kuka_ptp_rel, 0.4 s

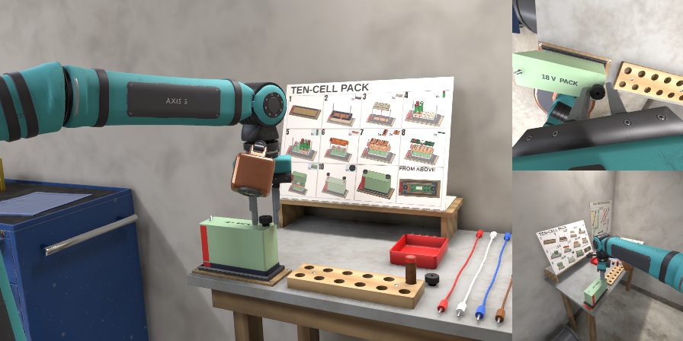R joints -15 -12 109 0 83 131, 518 126 125, -1 0 -100, 90 -44 -1, 31. Base. Camera 140 -806 412, 36 91 -19, 92 -38 -7

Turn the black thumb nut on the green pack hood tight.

PTP_REL {A1 0.12, A2 -0.03, A3 0.04, A4 0.07, A5 -0.15, A6 -44.54}
